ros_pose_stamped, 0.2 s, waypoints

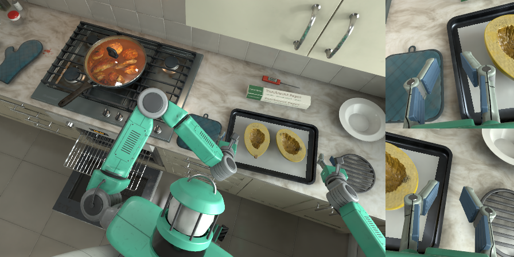R 639 -338 1045, 78 25 -57, 31 -95 0, 32. L 512 56 1044, 78 24 -57, 30 -95 0, 32. Base. Camera 97 -21 2067, 33 20 -92, 53 -85 0
right_pose: {position: {x: 0.6390, y: -0.3381, z: 1.0449}, orientation: {x: -0.876, y: -0.138, z: -0.457, w: 0.071}}
right_gripper: {position: 0.0324}
left_pose: {position: {x: 0.5122, y: 0.0555, z: 1.0436}, orientation: {x: -0.877, y: -0.134, z: -0.456, w: 0.069}}
left_gripper: {position: 0.0322}
base: {forward: 0.0000, left: 0.0000, turn_left: 0.000}

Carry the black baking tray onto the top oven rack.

right_pose: {position: {x: 0.6581, y: -0.3316, z: 1.0109}, orientation: {x: -0.876, y: -0.138, z: -0.458, w: 0.071}}
left_pose: {position: {x: 0.5321, y: 0.0625, z: 1.0100}, orientation: {x: -0.877, y: -0.134, z: -0.455, w: 0.069}}
